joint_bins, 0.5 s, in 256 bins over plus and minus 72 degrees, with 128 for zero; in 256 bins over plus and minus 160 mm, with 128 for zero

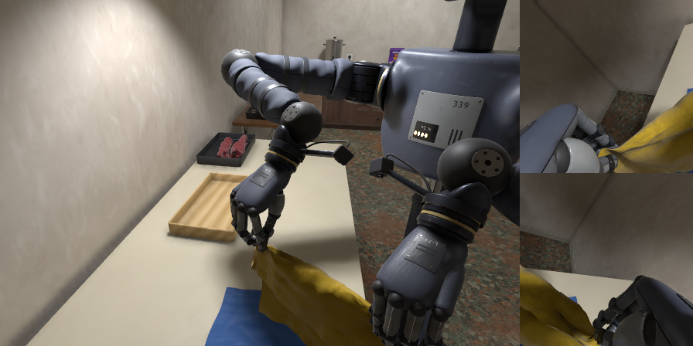R joints 100 39 -104 115 53 -72 85, 554 -115 1064, 6 0 -100, 100 0 6, 0, tips 15 39 123, 23 49 125, 2 46 125, -13 47 122, -27 49 109. L joints 64 36 -61 115 38 -94 64, 554 118 1064, 6 0 -100, -100 -1 -6, 0, tips 14 -40 124, 23 -51 126, 4 -50 125, -13 -47 122, -28 -49 109. Torso joints 763. Base. Camera 845 199 1409, -61 -66 -44, -73 68 -1

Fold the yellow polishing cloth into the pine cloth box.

128 128 128 128 128 128 128 0 128 128 128 128 128 128 128 128 128 128 128 128 128 128 128 128 128 128 128 128 128 128 0 128 128 128 128 128 128 128 128 128 128 128 128 128 128 128 128 132 127 95
